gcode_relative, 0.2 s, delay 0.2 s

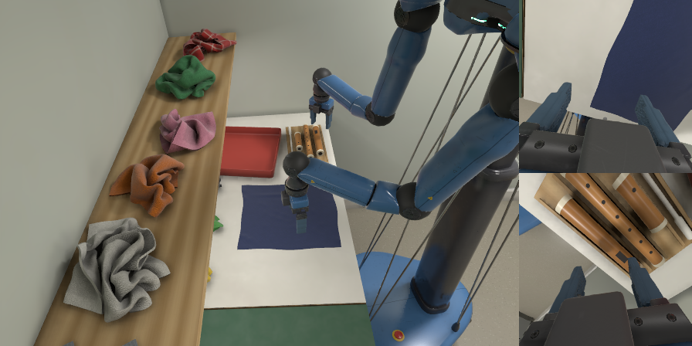R 226 -573 867, -1 0 -100, 71 -70 0, 63. L 461 -18 930, 0 0 -100, 0 -100 0, 94. Base. Camera 630 750 1855, -6 -73 -68, -98 16 -8

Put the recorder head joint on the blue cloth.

T1 G91 G1 X3.2 Y4.0 Z-5.6 A0.0 B0.2 C7.2 S55.1
